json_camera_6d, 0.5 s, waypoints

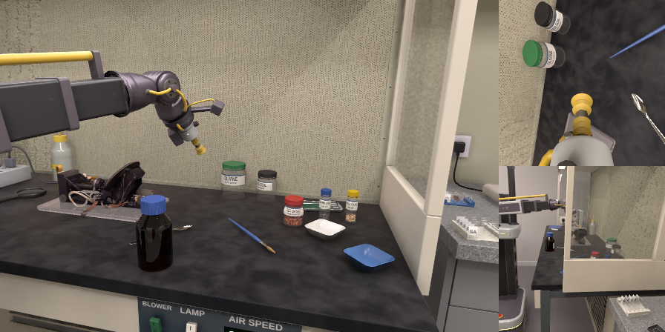R -118 -36 803, 34 64 68, 25 64 -73, 40. Camera 337, 3 -97 -22
{"arm": {"position": [-0.118, -0.036, 0.803], "rotation": [0.905, -0.421, -0.057, 0.251, 0.639, -0.727], "gripper": 0.040}}

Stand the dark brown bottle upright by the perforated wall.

{"arm": {"position": [-0.177, 0.023, 0.616], "rotation": [0.975, -0.187, 0.119, 0.181, 0.363, -0.914], "gripper": 0.040}}
